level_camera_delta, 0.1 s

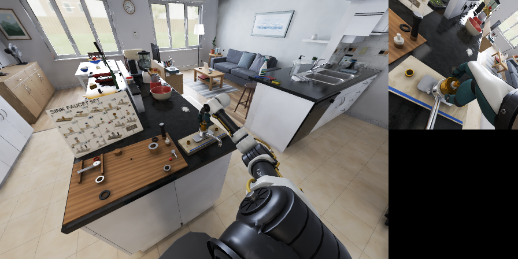R 62 492 661, 1 100 -1, -58 1 82, 41, tips 15 16 124, 24 73 125, 7 73 125, -10 40 59, -21 39 54. Base. Head -42 38. Camera 624, 0 63 78, 100 0 0

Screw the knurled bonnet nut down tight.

R500500499500551500485t503528493i498484496m499484495r500501498l500501499 B500500500
